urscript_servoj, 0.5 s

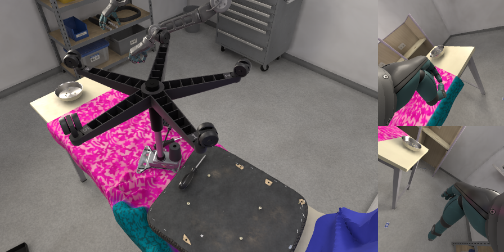R joints -66 56 -13 134 -37 -42 83, 163 -282 136, 0 0 -100, 100 0 0, 96, tips 15 -12 123, 21 106 124, 4 106 125, -13 107 122. L joints -50 45 -12 130 -5 -30 33, 244 228 139, 8 -4 -100, -93 35 -9, 0, tips 17 -35 106, 19 -53 108, 6 -44 65, -10 -42 58. Torso joints 537. Base. Camera 806 1489 1023, -41 -57 -71, -81 59 0
servoj([-1.1475, 0.9851, -0.2317, 2.3340, -0.6480, -0.7410, 1.4532]) # right
rq_move(0) # right
set_thumb([0.015, -0.012, 0.123]) # right
set_index([0.021, 0.106, 0.124]) # right
set_middle([0.004, 0.106, 0.125]) # right
set_ring([-0.013, 0.107, 0.122]) # right
servoj([-0.8808, 0.7902, -0.2142, 2.2714, -0.0931, -0.5247, 0.5753]) # left
rq_move(255) # left
set_thumb([0.017, -0.035, 0.106]) # left
set_index([0.019, -0.053, 0.108]) # left
set_middle([0.006, -0.044, 0.065]) # left
set_ring([-0.010, -0.042, 0.058]) # left
set_torso([0.537])
set_base([0.000, 0.000, 0.0000])

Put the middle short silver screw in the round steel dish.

servoj([-1.1457, 0.9844, -0.2334, 2.3342, -0.6471, -0.7418, 1.4518]) # right
servoj([-0.8813, 0.7914, -0.2131, 2.2715, -0.0921, -0.5244, 0.5756]) # left
set_thumb([0.017, -0.037, 0.105]) # left
set_index([0.020, -0.049, 0.105]) # left
set_ring([-0.010, -0.042, 0.057]) # left
set_base([0.012, -0.076, -0.0003])
